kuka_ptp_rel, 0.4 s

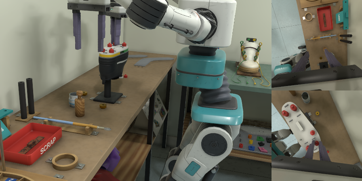R joints 119 22 -106 92 -63 85 13, 454 -78 235, 0 0 -100, 78 -63 0, 20. L joints 120 68 -93 104 108 -111 -52, 392 362 292, 0 0 -100, 100 -1 0, 70. Torso joints 345. Base. Camera -19 1282 485, 24 -91 -32, -96 -27 4

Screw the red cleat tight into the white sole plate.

R: PTP_REL {A1 5.28, A2 -1.91, A3 -7.12, A4 -0.06, A5 5.55, A6 -4.46, A7 48.66}
R: GRIP(0.0)
L: PTP_REL {A1 0.08, A2 -0.04, A3 0.04, A4 -0.03, A5 0.06, A6 -0.09, A7 0.03}
